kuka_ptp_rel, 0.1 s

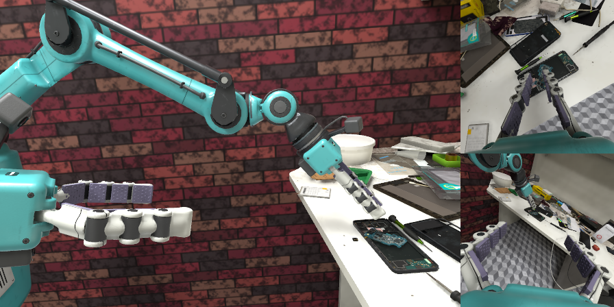R joints 22 19 160 69 52 95, 550 -188 198, 84 45 -29, 50 -85 14, 116. L joints -8 61 119 10 49 -15, 883 26 67, 64 -22 -74, -32 -95 1, 25. Torso joints 59. Camera 624 -467 332, -1 96 -28, 100 -1 -7

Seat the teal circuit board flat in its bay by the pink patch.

L: PTP_REL {A1 1.24, A2 1.69, A3 -1.63, A4 4.39, A5 2.92, A6 -7.76}
